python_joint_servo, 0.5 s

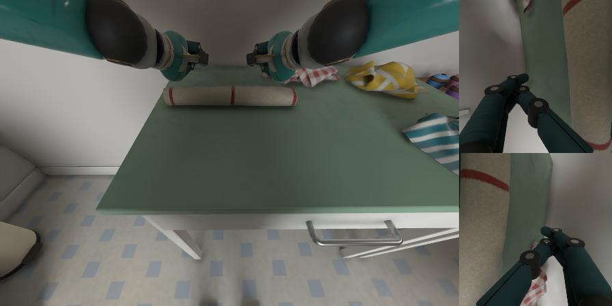R joints 75 45 -90 92 4 -43 96, 635 -80 879, 83 27 -48, 46 16 87, 0, tips 0 29 138, 12 17 151, -12 18 151. L joints 72 45 -85 91 4 -42 91, 639 87 880, 84 -27 -48, -45 16 -88, 0, tips 0 -30 138, 12 -19 151, -12 -19 152. Torso joints 487. Base. Head 0 49. Camera 186 0 1042, 66 0 -75, 0 -100 0
right.servo_j([1.315, 0.777, -1.576, 1.606, 0.074, -0.746, 1.675])
right.gripper.move(0.000)
right.move_thumb(0.000, 0.029, 0.138)
right.move_index(0.012, 0.017, 0.151)
right.move_middle(-0.012, 0.018, 0.151)
left.servo_j([1.254, 0.784, -1.492, 1.597, 0.076, -0.735, 1.590])
left.gripper.move(0.000)
left.move_thumb(0.000, -0.030, 0.138)
left.move_index(0.012, -0.019, 0.151)
left.move_middle(-0.012, -0.019, 0.152)
torso.move(0.487)
base.move(0.000, 0.000, 0.000)
head.move(-0.002, 0.851)

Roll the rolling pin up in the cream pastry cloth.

right.servo_j([1.234, 0.780, -1.583, 1.683, -0.045, -0.822, 1.733])
right.move_thumb(0.000, 0.033, 0.136)
right.move_index(0.012, 0.012, 0.150)
right.move_middle(-0.012, 0.014, 0.150)
left.servo_j([1.149, 0.792, -1.475, 1.694, -0.050, -0.817, 1.632])
left.move_thumb(0.000, -0.036, 0.133)
left.move_index(0.012, -0.014, 0.151)
left.move_middle(-0.012, -0.013, 0.151)
head.move(-0.005, 0.850)
